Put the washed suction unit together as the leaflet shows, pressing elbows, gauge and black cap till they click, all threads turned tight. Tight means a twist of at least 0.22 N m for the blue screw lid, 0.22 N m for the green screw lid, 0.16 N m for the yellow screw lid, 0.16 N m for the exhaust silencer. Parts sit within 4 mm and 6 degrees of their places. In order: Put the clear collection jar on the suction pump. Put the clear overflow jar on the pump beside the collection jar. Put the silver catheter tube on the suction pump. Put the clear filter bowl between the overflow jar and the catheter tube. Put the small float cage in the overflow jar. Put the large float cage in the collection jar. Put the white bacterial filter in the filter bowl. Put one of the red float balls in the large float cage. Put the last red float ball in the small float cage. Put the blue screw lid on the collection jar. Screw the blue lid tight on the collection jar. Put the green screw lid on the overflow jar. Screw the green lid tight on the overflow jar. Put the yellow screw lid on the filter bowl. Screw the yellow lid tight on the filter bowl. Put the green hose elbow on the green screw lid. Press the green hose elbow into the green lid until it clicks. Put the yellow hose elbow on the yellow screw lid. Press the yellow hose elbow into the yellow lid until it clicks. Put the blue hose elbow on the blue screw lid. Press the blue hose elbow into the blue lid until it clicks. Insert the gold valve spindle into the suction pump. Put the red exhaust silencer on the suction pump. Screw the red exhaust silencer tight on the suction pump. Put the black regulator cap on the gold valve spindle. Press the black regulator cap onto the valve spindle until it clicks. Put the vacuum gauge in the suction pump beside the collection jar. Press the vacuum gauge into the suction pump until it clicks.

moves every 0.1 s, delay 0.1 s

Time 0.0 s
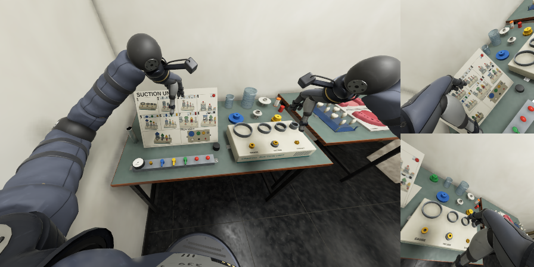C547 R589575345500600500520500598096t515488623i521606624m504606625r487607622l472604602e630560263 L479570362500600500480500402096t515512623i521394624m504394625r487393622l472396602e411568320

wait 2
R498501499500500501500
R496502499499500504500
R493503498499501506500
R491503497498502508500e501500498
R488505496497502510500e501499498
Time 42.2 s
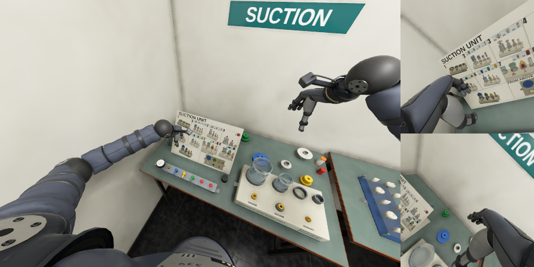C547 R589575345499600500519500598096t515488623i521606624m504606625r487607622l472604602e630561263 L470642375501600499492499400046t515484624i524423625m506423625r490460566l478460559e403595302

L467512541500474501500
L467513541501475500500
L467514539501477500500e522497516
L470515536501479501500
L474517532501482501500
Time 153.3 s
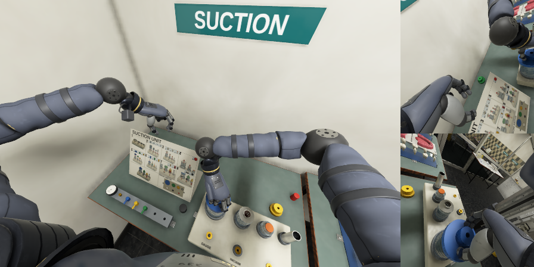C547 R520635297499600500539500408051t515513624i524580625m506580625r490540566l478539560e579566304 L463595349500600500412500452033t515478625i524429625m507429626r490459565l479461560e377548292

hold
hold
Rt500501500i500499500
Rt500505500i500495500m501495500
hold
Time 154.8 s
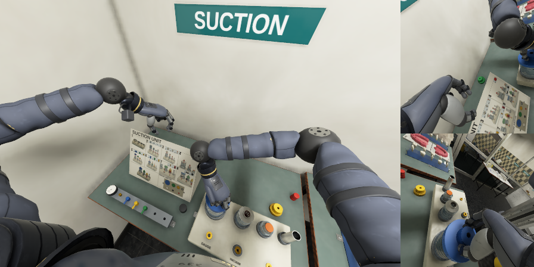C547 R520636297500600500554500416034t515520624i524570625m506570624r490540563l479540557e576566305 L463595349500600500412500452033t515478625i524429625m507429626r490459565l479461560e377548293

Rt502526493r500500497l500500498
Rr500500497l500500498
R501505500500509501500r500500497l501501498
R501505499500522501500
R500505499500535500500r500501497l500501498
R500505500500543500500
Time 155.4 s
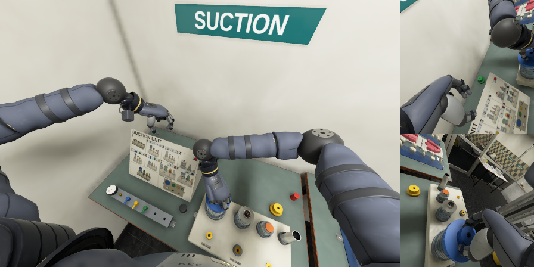C547 R520636297500600500542500409034t514521624i524569625m506570624r490540559l479540554e579567304 L463595349500600500412500452033t515478625i524429625m507429626r490459565l479461560e377548293

R500506500500547501500
R500506500500549501500r499501499l500501498
R500505500500549500500
R501505500500549500500
R501506500500549501500r500502499
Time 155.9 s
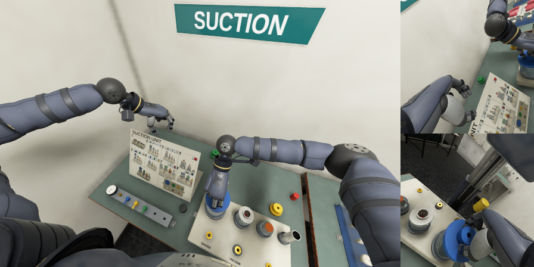C547 R519636297500600500460500409034t514521624i524569625m506570624r490541557l478542551e597572295 L463595349500600500412500452033t515478625i524429625m507429626r490459565l479461560e377548293

R501506501501548501500
R501506501501548500500
R501506501500549500500
R502506501499549500500
R502506500499548500500
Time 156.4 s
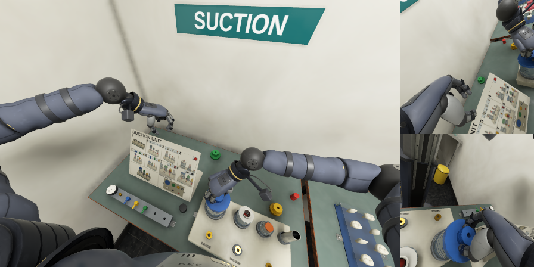C547 R519636297500600500403500474034t514521624i524569625m506570624r490543556l478542551e615573281 L463595349500600500412500452033t515478625i524429625m507429626r490459565l479461560e377548293

R502506500500548500500
R502506500500548500500
R502507500500549499500t505525494m499488497
R502507500500549499500
R502507500500549500500
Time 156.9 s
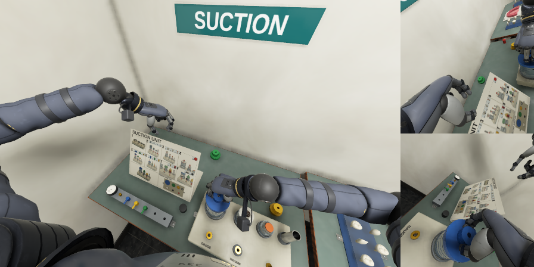C547 R519636297499600500414500550034t513522624i524569625m506571625r490543556l478542551e619585269 L463595349500600500412500452033t515478625i524429625m507429626r490459565l479461560e377548293

R502507500499548500500
R502507500499544499500
R502507500499536499500
R502507499500522499500
hold
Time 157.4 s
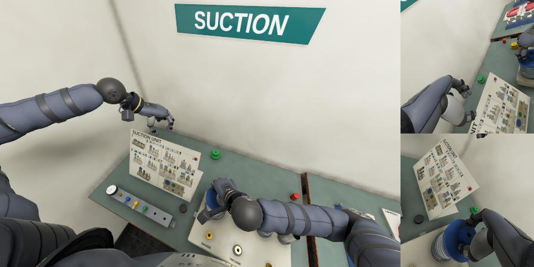C547 R519637297499600500485500599034t515521624i524570625m506571625r490543556l478542551e603607266 L463595349500600500412500452033t515478625i524429625m507429626r490459565l479461560e377548293

R502507499499502499500
hold
hold
R501499500t503519495i499489497m500491497
R502498499t501506499i500496499m500497499
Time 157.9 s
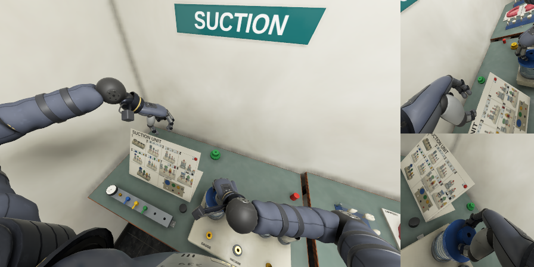C547 R519637297499600501492499600034t515521624i524570625m506571625r490543556l478542551e600609266 L463595349500600500412500452033t515478625i524429625m507429626r490459565l479461560e377548293

Rt500499500i500501500m500501500
R501499499500498500500t499499500i500502500m500502500
R500499499500486500500t499498500i500504500m500504500
R500499500500472500500t500497500i500504500m500504500
R501499500500459500500t500493500i500508500m500507500r500498504l500498504e539463499
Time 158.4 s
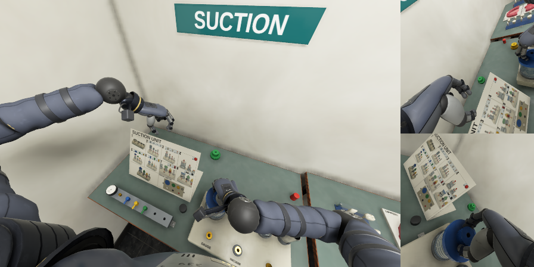C547 R520636297500600500484500599039t515518624i524572626m506573625r490543556l478542551e602607266 L463595349500600500412500452033t515478625i524429625m507429626r490459565l479461560e377548293

R501500500500451500500t500495500r500499504l500499503
R501500500500448501500t500498500r500498507l501498506
R500500500500448501500l500500503
R500499500500451501500r500500503l500500503
R499499501500455501500r500500502l500500502e502459525
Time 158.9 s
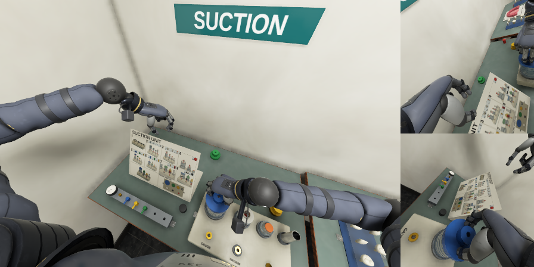C547 R520636296501600500414501552052t515513624i524580626m506580625r490540563l478540556e619586268 L463595349500600500412500452033t515478625i524429625m507429626r490459565l479461560e377548293

R499499501499458501500r500500502
R500499501499458501500
R500499501500457501500r500500502l501500501
R500500500500454500500r500500501
R500500500500450500500
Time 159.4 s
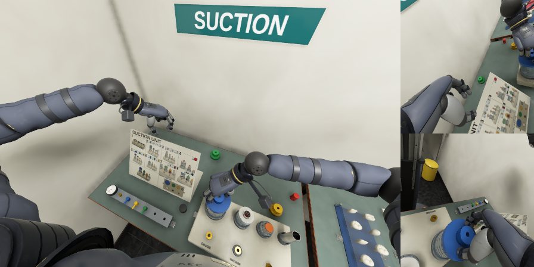C547 R520636297500600500403500474052t515513624i524580626m506580625r490540565l478540559e615572280 L463595349500600500412500452033t515478625i524429625m507429626r490459565l479461560e377548292

R499500500500447500500l500499501
R499500500500447500500e460498530
R500500500500447500500
R500500500500447499500
R500500499500447499500e457493522
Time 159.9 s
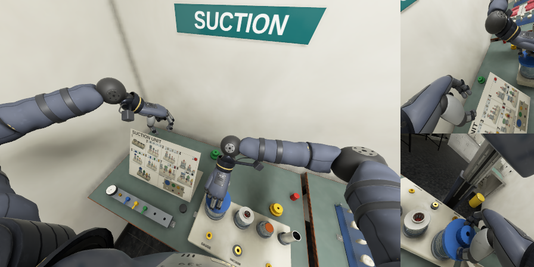C547 R520636297499600500466500406052t515513624i524580626m506580625r490540566l479539560e597572295 L463595349500600500412500452033t515478625i524429625m507429626r490459565l479461560e377548292

R500500499501449500500e459485520
R500500500501455500500
R500500501500464499500
R500500500500480499500
Re496495502
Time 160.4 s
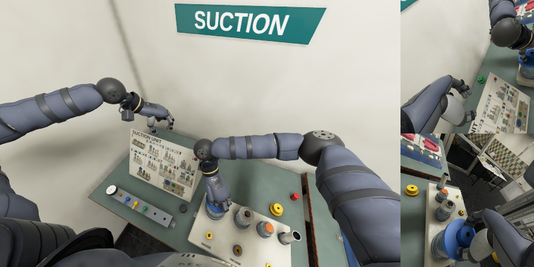C547 R520636297500600500550500413052t515513624i524580626m506580625r490540566l478539560e578567304 L463595349500600500412500452033t515478625i524429625m507429626r490459565l479461560e377548292

hold
R500500500500500500500
hold
Rt500504500i500496500m501496500
Rt500505500i500495500
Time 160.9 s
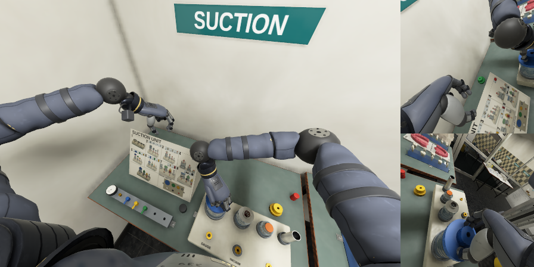C547 R520636297500600500555500416052t515513624i524580626m506580625r490540566l478539560e576566305 L463595349500600500412500452033t515478625i524429625m507429626r490459565l479461560e377548292

Rt500505500i500495500m500495500
Rt500504500i500495500m500495500
Rt500504500i500494500m500495500
Rt500504500i500494500m500495500
Rt500501500i499499500m500501500
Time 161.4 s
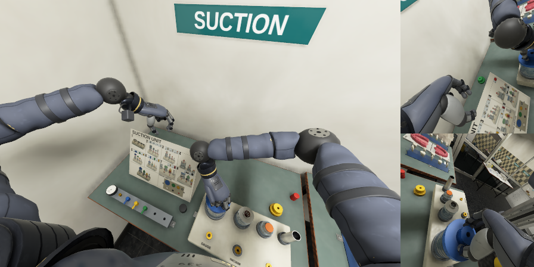C547 R520636297500600500555500416039t515519624i524573626m506574625r490540566l478539560e576566305 L463595349500600500412500452033t515478625i524429625m507429626r490459565l479461560e377548292

R500502500t501509498i499496499m500497499r500500499l500501499
R500505500t501519496i499491498m500492498r500500497l501500497
R500506500t502526493i499487497m499487496l501500497
R500507499t502524493r500500497l501501497
Rt502525493i498486497m499487496r500500497l501501497
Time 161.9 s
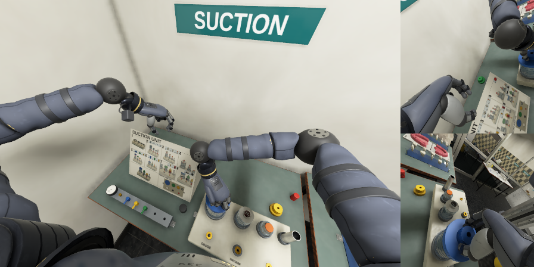C547 R520637297500600500554500416034t515522624i524571625m506572625r490540564l479539557e576567305 L463595349500600500412500452033t515478625i524429625m507429626r490459565l479461560e377548293

R501506500500502501500r500500497
R500505500500514501500m500488497r500500497l500500498
R500506500500528500500
R500506500500539501500r500501497l500500498
R500505500500545501500
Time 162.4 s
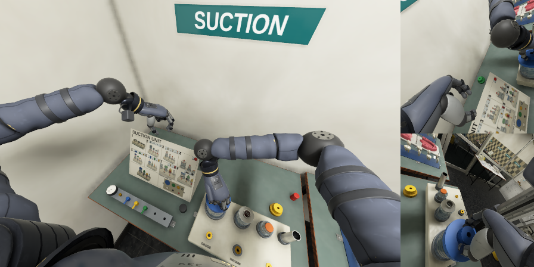C547 R520637297501600500536500407034t515522624i524570625m506571625r490540560l479540554e580568304 L463595349500600500412500452033t515478625i524429625m507429626r490459565l479461560e377548293

R500505500500548501500
R500505500500549500500r499501498l500501499
R500506500500549500500
R500506500500548500500
R500506501501548500500t503526493r500501499l500501499
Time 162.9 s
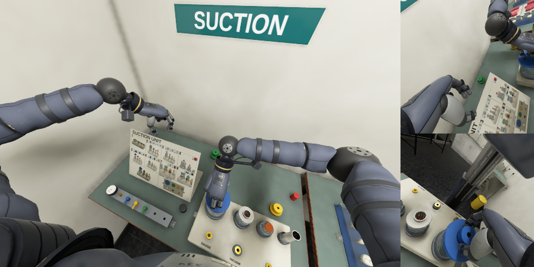C547 R520637297500600500453500412034t515522624i524570625m506571625r490542557l478541552e599573293 L463595349500600500412500452033t515478625i524429625m507429626r490459565l479461560e377548293

R500506501501549500500
R501506501500549500500
R501506501500549500500
R501506501500548500500
R501506500500548500500
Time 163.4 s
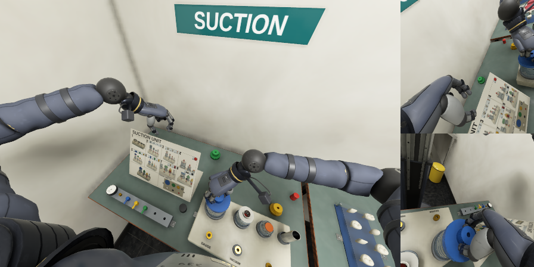C547 R520637297501600500402501481034t515522624i524570625m506571625r490543556l478542551e616574279 L463595349500600500412500452033t515478625i524429625m507429626r490459565l479461560e377548293

R501506500500548500500
R501506500500548500500
R501507500500549500500
R501507500500549500500
R501507501500549500500
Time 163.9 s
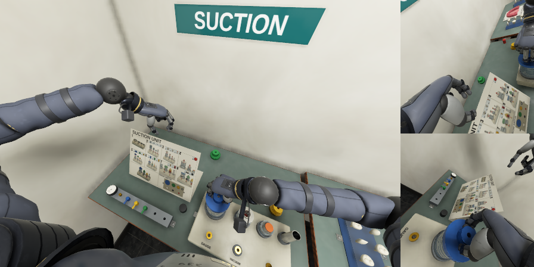C547 R519637297500600500423500564034t514522624i524570625m506571625r490543556l478542551e618588267 L463595349500600500412500452033t515478625i524429625m507429626r490459565l479461560e377548293

R501506501499547500500
R501506501499542500500
R501506500500531499500
R501506500500516499500
hold
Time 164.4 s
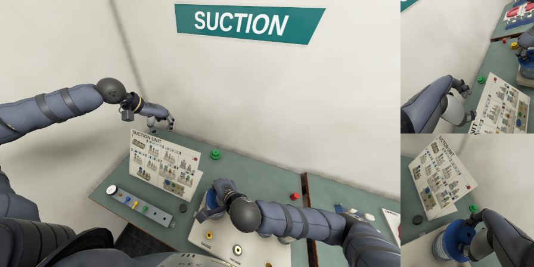C547 R519637297499600500488500599034t514522624i524570625m506571625r490543556l478542551e602609264 L463595349500600500412500452033t515478625i524429625m507429626r490459565l479461560e377548293

hold
R501499500t503521495i499490498m500490497
R501498500t501508499i499496499m500496499
Rt499499500i500501500m500501500
R500499500500498500500t499498500i500502500m500502500
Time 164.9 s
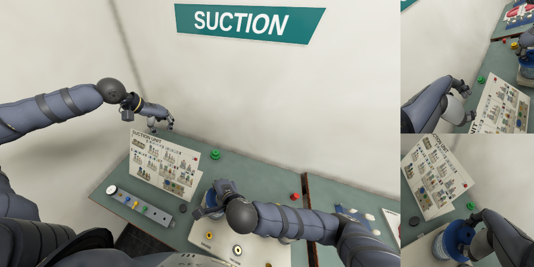C547 R520637297500600500492500600035t515521624i524570626m506571625r490543556l478542551e600610264 L463595349500600500412500452033t515478625i524429625m507429626r490459565l479461560e377548292

R500499499500486500500t500498500i500503500m500503500
R501499500500472500500t500497500i500504500m500504500
R501500500500459500500t500493500i500508500m500507500r500498503l500499501e539464500
R501500500500451500500t500495500r500498506l501498505
R501500499500448500500r500499505l500499504
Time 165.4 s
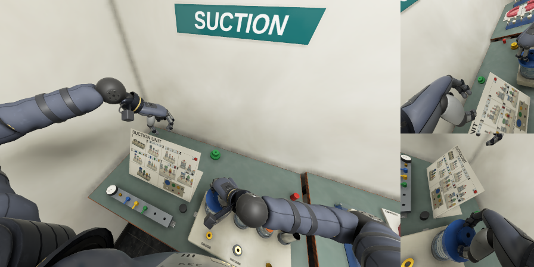C547 R520637297501600500457500590045t514516624i524576626m506577625r490542556l478541551e610601264 L463595349500600500412500452033t515478625i524429625m507429626r490459565l479461560e377548293

R500500499500447501500r500500503l501498504
R499499500500450501500t501500500r500500502l501498503
R500498502500455501500r500500502l501499503e502459526
R500499501499456501500r500500502
R500500501499456501500r500500502
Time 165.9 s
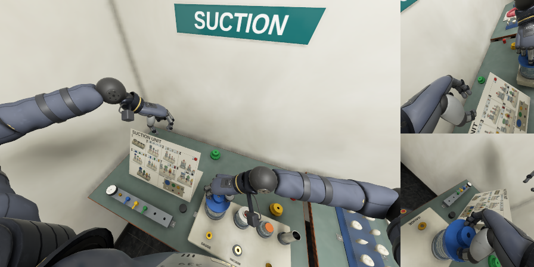C547 R520637296501600501402501520052t515513624i524580626m506580625r490541563l479538557e619579272 L463595349500600500412500452033t515478625i524429625m507429626r490459565l479461560e377548293

R499500501500455501500r500500502l500500501
R500500500500452500500r500500502l500500501
R500499499500449500500
R499499500500447500500
R499500500500447500500e459497530
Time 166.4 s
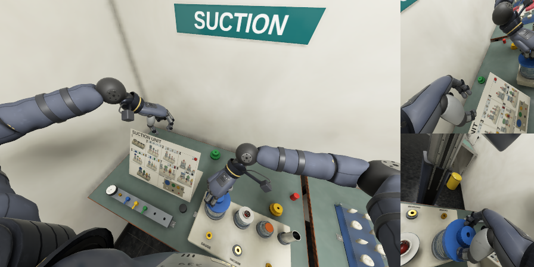C547 R520637297500600500422500438052t515513624i524580626m506580625r490541566l479539559e608574286 L463595349500600500412500452033t515478625i524429625m507429626r490459565l479461560e377548293

R499500500500447500500
R500500500500447500500
R500500499500447499500e457491522
R500500500501450499500e460483520
R500500500501457499500
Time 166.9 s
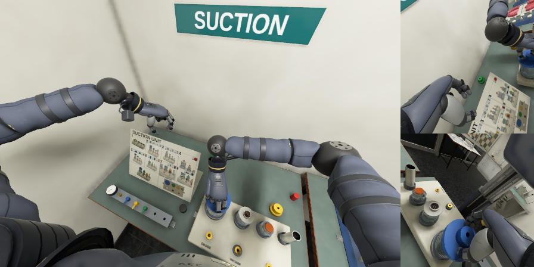C547 R520636296499600500509500400052t515513624i524580626m506580625r490541566l479539559e586571300 L463595349500600500412500452033t515478625i524429625m507429626r490459565l479461560e377548292

R500500500500467500500
R501500500500483500500
hold
R501501500
R500501500500500500500
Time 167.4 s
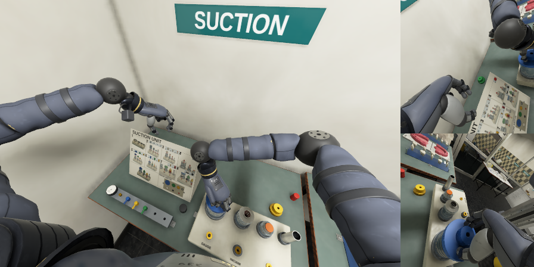C547 R520636297500600500554500416052t515513624i524580626m506580625r490541566l479539559e577568304 L463595349500600500412500452033t515478625i524429625m507429626r490459565l479461560e377548292

hold
hold
Rt500505500i500495500m500495500
hold
Rt500505500i500494500m500495500
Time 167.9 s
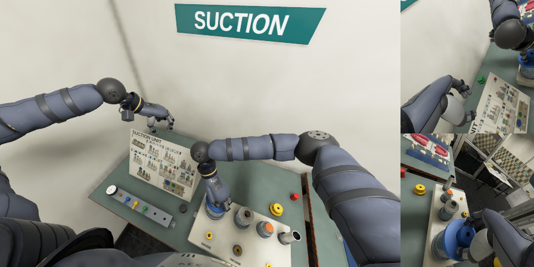C547 R520637297500600500555500416050t515514624i524579626m506579625r490541566l479539559e577568304 L463595349500600500412500452033t515478625i524429625m507429626r490459565l479461560e377548292

Rt500504500i500494500m500495500
Rt500504500i500494500m500495500
Rt500504500i500494500m500495500
Rt500502499i499497499m500498499
R500503500t501519496i498491498m500492497r500500498l500501499
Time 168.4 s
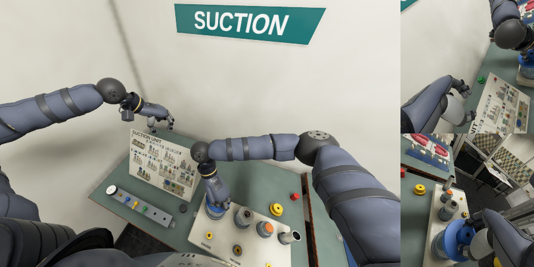C547 R520637297500600500554500416037t515520625i524571626m506572626r490541566l479539559e576568304 L463595349500600500412500452033t515478625i524429625m507429626r490459565l479461560e377548292

R500506500t503534489i498484495m499485494r500500497l501500497
R500507500t504541484i498479494m499481493l501501497
R500509500i498479493r500500497
R500510500t504541484i497478493m499481493r500500497l501501498
R500511500l500500498
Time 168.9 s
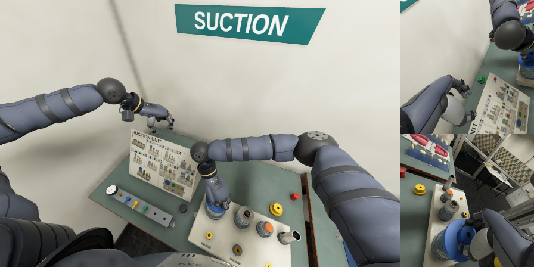C547 R520637297500600500554500416033t515522624i525569625m506570625r490541562l479540556e576569305 L463595349500600500412500452033t515478625i524429625m507429626r490459565l479461560e377548293

Rr500500497l500500498
R500512499500504501500
R500511499500517501500r500501497l500501498
R500511499500530501500
R500512500500540501500
